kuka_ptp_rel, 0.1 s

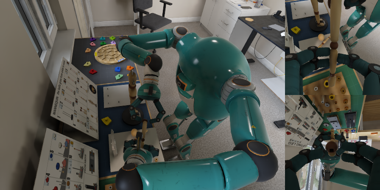R joints 108 31 -59 111 55 -63 -50, 456 204 299, 40 72 -57, -90 42 -10, 32, tips 0 -25 129, 12 24 131, -12 23 130. L joints 115 79 -95 74 152 -94 -13, 489 260 244, -38 -62 -69, -86 50 2, 8, tips 0 15 129, 12 -11 130, -12 -10 130. Torso joints 413. Base. Camera 606 513 822, -27 -62 -73, -93 35 4

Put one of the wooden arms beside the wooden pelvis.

R: PTP_REL {A1 0.01, A2 -0.18, A3 -0.08, A4 -0.26, A5 -0.08, A6 0.09, A7 -0.07}
R: GRIP(31.4)
L: GRIP(0.0)
